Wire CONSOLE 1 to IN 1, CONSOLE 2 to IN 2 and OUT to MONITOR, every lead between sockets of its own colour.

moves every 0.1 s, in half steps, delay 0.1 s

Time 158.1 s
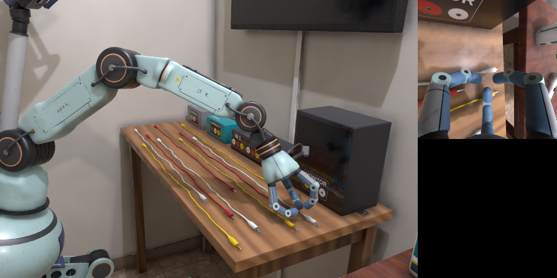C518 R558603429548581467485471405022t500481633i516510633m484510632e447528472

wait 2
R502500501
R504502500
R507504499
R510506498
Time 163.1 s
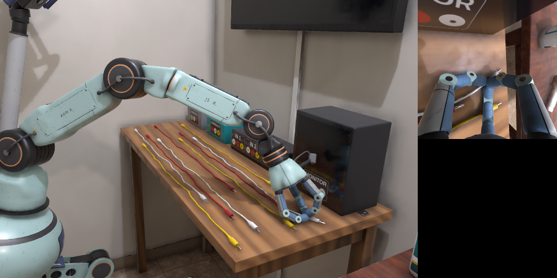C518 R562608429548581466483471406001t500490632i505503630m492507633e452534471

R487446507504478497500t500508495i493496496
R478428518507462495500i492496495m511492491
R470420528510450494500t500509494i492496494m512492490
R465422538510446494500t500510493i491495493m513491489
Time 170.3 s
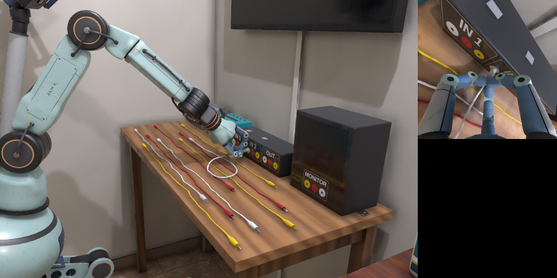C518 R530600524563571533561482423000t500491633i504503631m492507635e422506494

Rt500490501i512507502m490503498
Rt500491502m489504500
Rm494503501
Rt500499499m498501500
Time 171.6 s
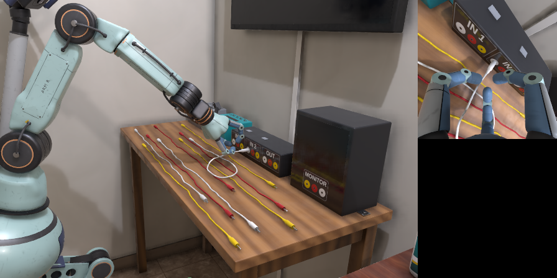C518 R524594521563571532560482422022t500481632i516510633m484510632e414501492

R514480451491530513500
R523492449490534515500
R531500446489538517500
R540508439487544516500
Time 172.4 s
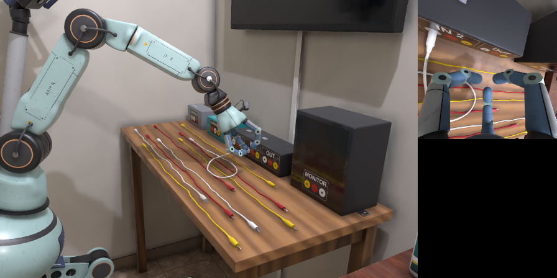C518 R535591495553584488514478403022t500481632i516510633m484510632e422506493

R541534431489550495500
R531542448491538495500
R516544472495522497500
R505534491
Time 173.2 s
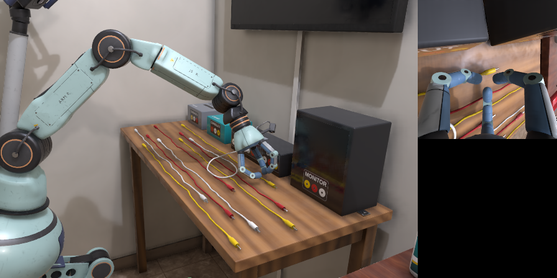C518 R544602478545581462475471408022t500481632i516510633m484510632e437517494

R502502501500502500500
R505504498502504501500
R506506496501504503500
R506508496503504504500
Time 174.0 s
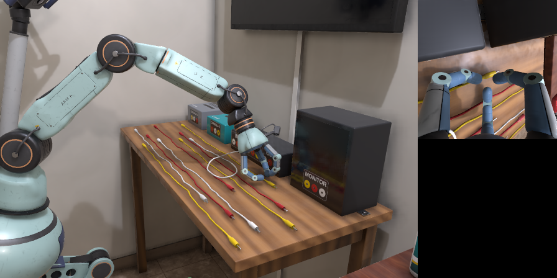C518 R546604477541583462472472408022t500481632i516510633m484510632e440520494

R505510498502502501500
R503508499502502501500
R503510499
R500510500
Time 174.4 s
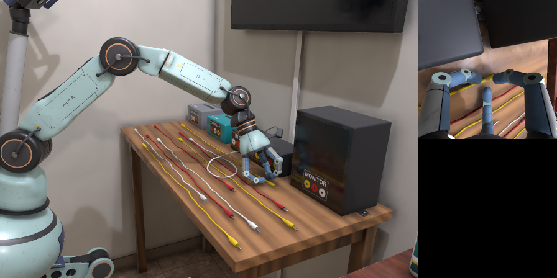C518 R547606477539584463471473408022t500481632i516510633m484510632e442522493

R500510500
R500510500
R500512500
R500500500
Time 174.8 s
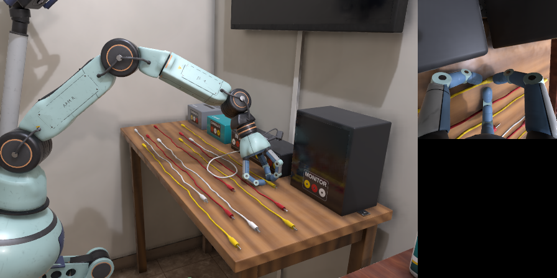C518 R547608477540584463470473408021t500482632i516510633m484510632e442523493

Rt500499502
hold
Rt500500501
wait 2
R500502500t500505500i496497500m504497501
R500504500
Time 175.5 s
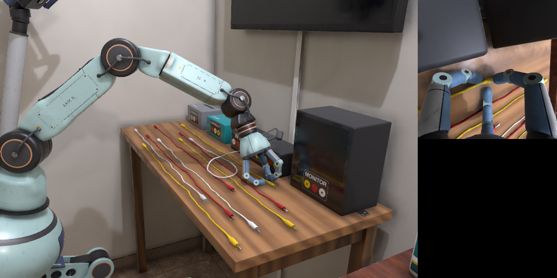C518 R547607477539584463471473408021t500481633i516510633m484510632e442523493

R500506500t500505500i496497500m504497500
R500506500t500505500i495497500m505497500
R501508498t500504500i495497500m505497500
R501508498t500505500i498499500
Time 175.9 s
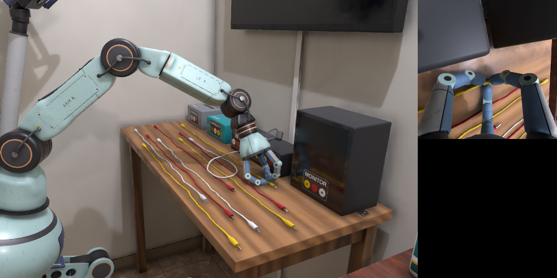C518 R547608477539584463471473408009t500488633i511507633m489507633e442523493

R501510498t500501499i498499499m502499499
R501512498t500504497i494497496m506496496
R501512498t500504497i493496496
hold
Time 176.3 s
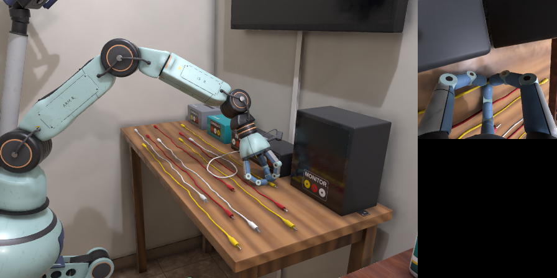C518 R547608477539584462471473408006t500490632i510506631m491506633e442523493

hold
R503492499m505496496
R502472501500496500500t500504498i497499500m505495496
R497450505502480496500t500505497i496498499m506495495
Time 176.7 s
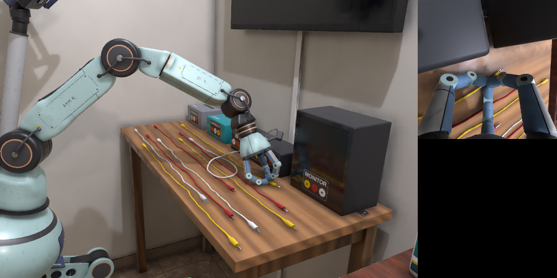C518 R547607477539584463471473408002t500491632i506503630m492506633e442523493

R493436510504464496500i496498498m507494494
R491428513506452496500t500506496i495497497m508494493
R489428517509446496500t500507496i494497497m509493493
R478434531509444496500t500507495i494496496m510493492
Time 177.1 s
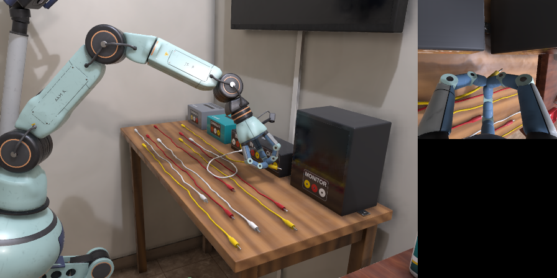C518 R546593480550584478497476403001t500491633i506503630m492506633e434514491

R466446546509444496500t500508494i493496495m511492491
R451468571508448497500t500509494
R436490591507454499500i492495494m512491490
R427508600507462499500t500510493i491495493m513491489
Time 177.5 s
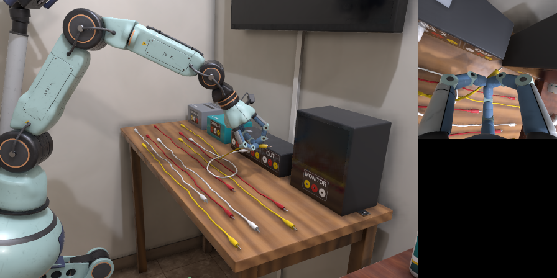C518 R537584493556583504534482408001t500491633i505503630m492506633e422505489

R427520600506468501500
R426524602505470503500t500511492i490494492m514490487
R429526601505472503500
R444532588506476501500t500512491i488493491m515489486
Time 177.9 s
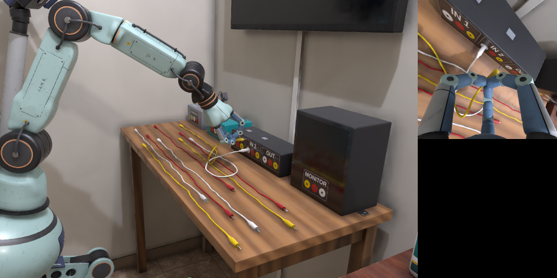C518 R521588515553582520555485418001t500491633i505503630m492506634e412500492

R465540574504480502500
R493546550502488501500t500513490i487493489m516489484
R513546527i486492489m517488484
R521536513502498501500t500514489i486492488m518488483
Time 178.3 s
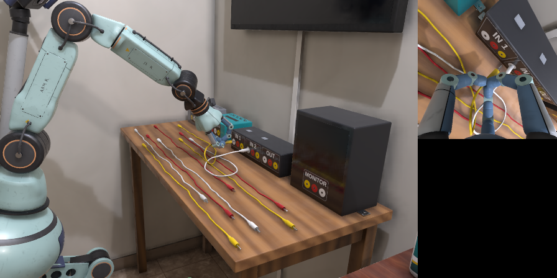C518 R516596529550582528564486425000t500491633i505503630m493506634e411500494

R518522509
R511510505m518488482
R505504503
R502502501
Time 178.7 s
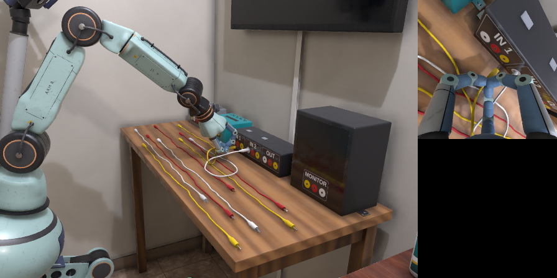C518 R519601530550582529565487425000t500491633i505503630m493507634e417503496

hold
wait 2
R502500501
R505500503500498500500
R510500503501494498500
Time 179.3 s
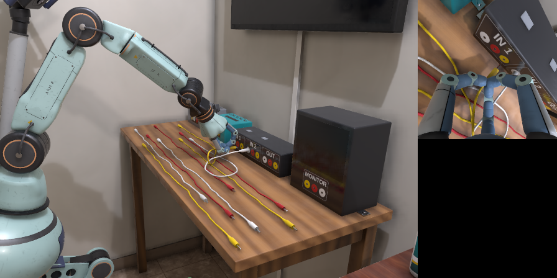C518 R520601530550582529565487425000t500491633i505503630m493507634e417503496

R510500503501494498500
R510500503501496498500
R509500505
R509502505
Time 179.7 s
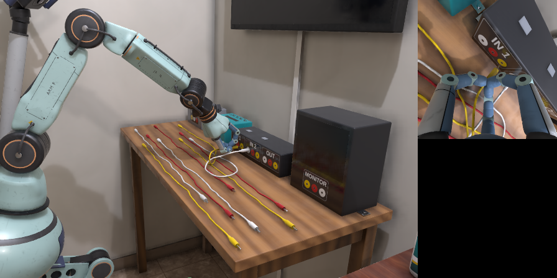C518 R522601531550581531567487427000t500491633i505503630m493507634e419504496

R511502505
R511500505
R509498505
R500500500t500517487i483490484m521485478
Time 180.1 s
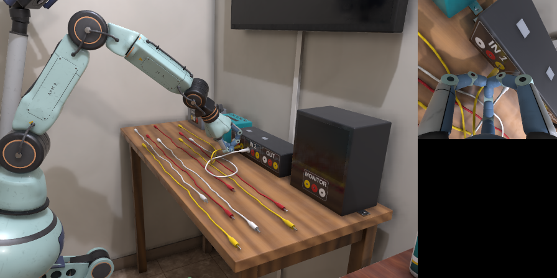C518 R524601532550581531567487427000t500491633i505503630m493507634e421505496

Rt500518486i482489483m521485477
hold
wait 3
Rt500516487i483490485m520485479
R501500503502498492500m519486479
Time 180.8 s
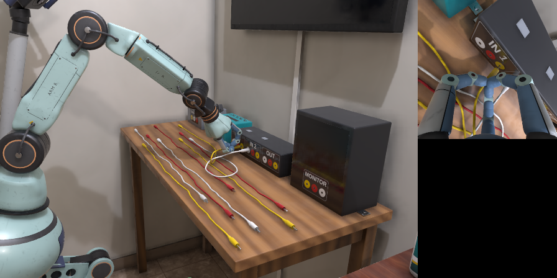C518 R523601532550581531567487427000t500492633i505503630m493507634e420505496

R503500504505498485500m520486479
R505498503507500481500t500518485i481489482m522484476
R508500502507502481500t500520483i479488479m524483472
R510502503505502487500t500521481i477487476m526482469
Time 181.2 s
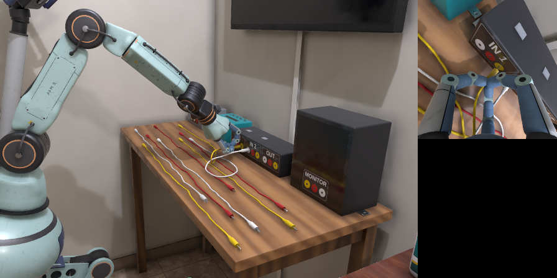C518 R524601533556575534567483427000t500492633i505503630m493507634e419504496

R512500504501500494500
R515498505
R518500509
R521502511
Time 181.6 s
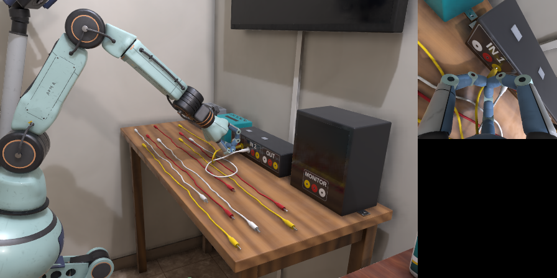C518 R525601533561571535565480427000t500492633i505503630m493507634e419505496

R523502512
R520502510
R524504510
R524504510
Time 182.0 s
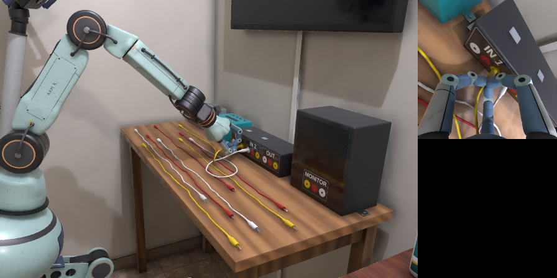C518 R526601534561571535565480427000t500491633i504503630m492506634e421505496

R502502501500500500500
hold
hold
hold
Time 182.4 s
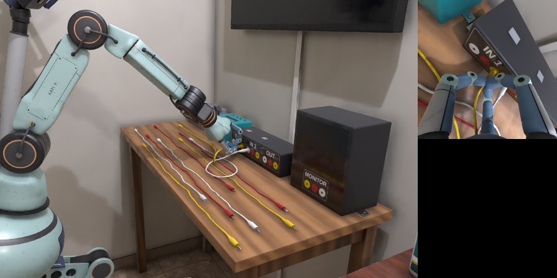C518 R526601534561571535565480427000t500491633i503502630m492506635e420505496

hold
hold
R500500500
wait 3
Ri480488478m527483469
Rt500514487i487492486m519488479
Rt500500496i502501498m504496492
R502500501t500491500i512506503m493503498
Rt500490501i514508504m491503499
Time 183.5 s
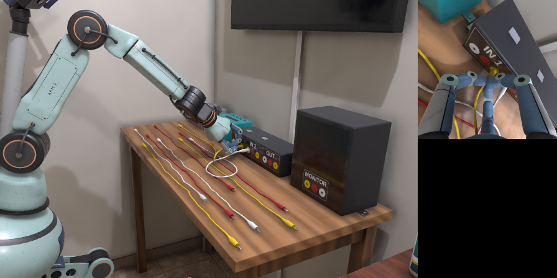C518 R526601534561571535565480427000t500491633i504503629m492506634e420505496

R500500500t500491501i511506503m490504500
Rt500496500m492504501
Ri503502501m494503500
R500500500m496502501
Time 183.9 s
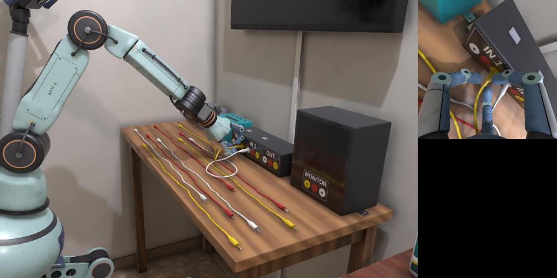C518 R526601534561571535565480427021t500481633i515508631m483509632e420505496

R495500497i503502502
R487498494t500501500m499500501
R482494491m500500501
R479486489i500499500m501500501
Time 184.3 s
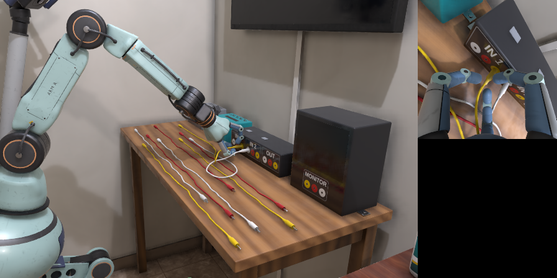C518 R525600533561571535565480427025t500480633i517510633m480511633e419505496

R473470486i499499500m502499500
R471456481500502500500m503499500
R473458469497514505500
R480468459495524509500
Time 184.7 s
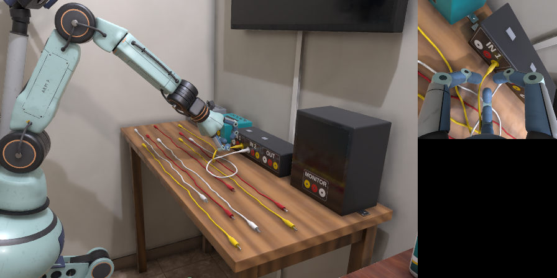C518 R520594530561571535565480426023t500481633i517509633m482510633e412500494

R487478455495530511500
R494492454494534513500
R501500453494536513500
R503504450494538513500
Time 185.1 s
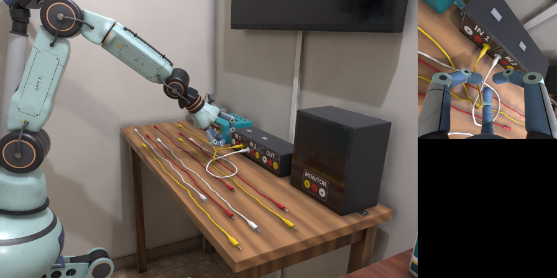C518 R516590520561577519550482415022t500481633i516509633m483510633e406497492

R503504437490546515500
R503504428490554515500
R503506423489560512500
R501506422491560509500
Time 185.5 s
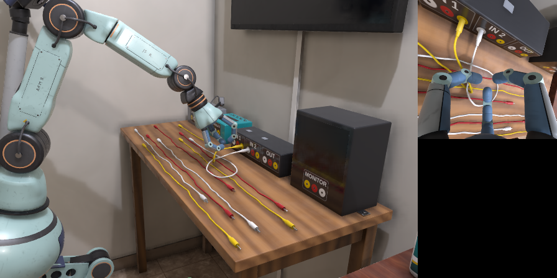C518 R517591507555583496522481404022t500481633i516509633m483510633e408498493

R501508422492560507500
R501510422491560504500
R501512422493560501500
R499516426492556498500
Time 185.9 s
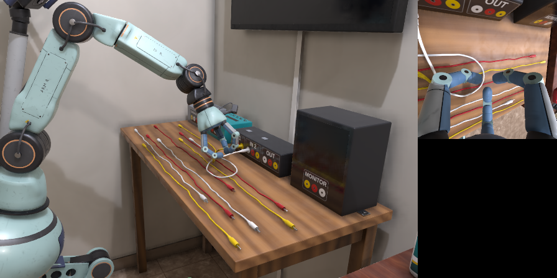C518 R517592489542585469480476405022t500481633i516509633m483510633e414501494

R499528435494550499500
R498540450494540499500
R498542472496522500500
R500534491498508499500
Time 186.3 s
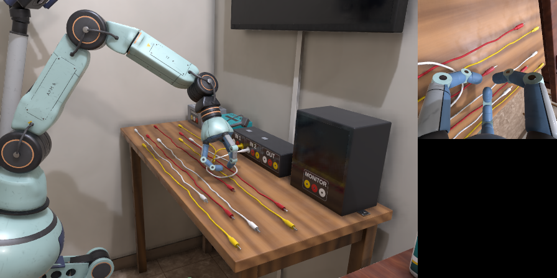C518 R516598475529583453447472420022t500481633i516509633m483510633e422506494

R501518498
R500506500
hold
hold
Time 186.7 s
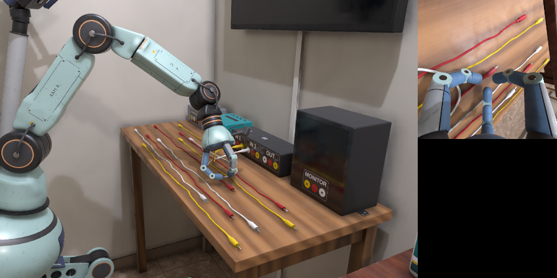C518 R516602473527583451444472422022t500481633i516509633m483510633e425508494

hold
R500502500
R500504496
R501506494
R502508492
R502508492502502501500
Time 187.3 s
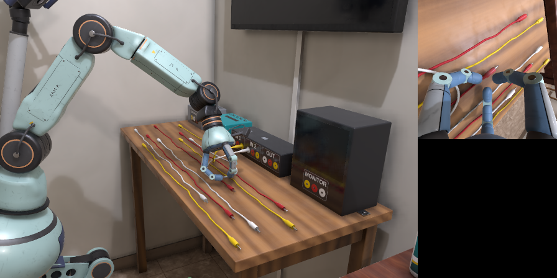C518 R516603473527583451444472422022t500481633i516509633m483510633e425508494

R502508492
R501508494
R500510496
R501510498
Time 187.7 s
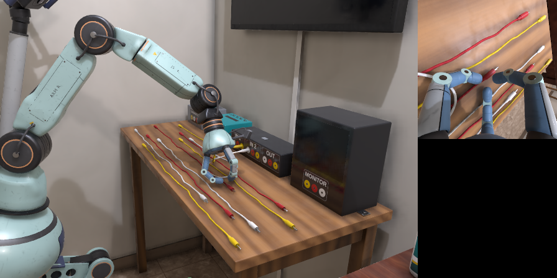C518 R516605471526583451444472422022t500481633i516509633m483510633e426509494

R501512498
R500512500
R500510500499500502500
R500500500500500500500
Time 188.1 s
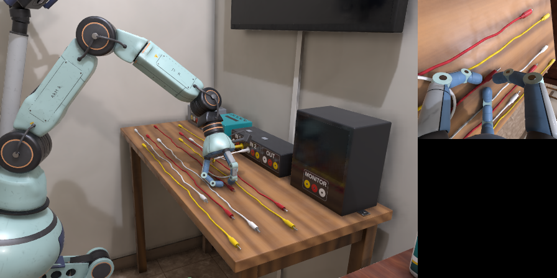C518 R517607471527583451444473422022t500481633i516509633m483510633e427509494

Rt500499500
hold
hold
R500500500
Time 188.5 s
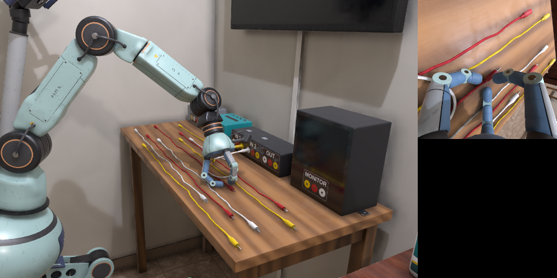C518 R517607471527583452443473422022t500481632i516509633m483510633e427509494

Rt500499501
R500500500499500502500t500504501i495498500m505497500
R500502500
R500504500t500505500i495497500
R500506500t500505499i495497499m505497499
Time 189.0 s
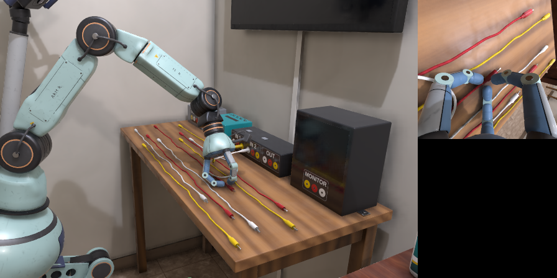C518 R517607471526583451444472422014t500484633i513508633m487508633e427509494

R499506497t500505500i495497500m505497500
R499506497t500504500i495497500m505497500
R501506498t500504500i499500500m505497500
R500508500t500502499i498499499m502499498
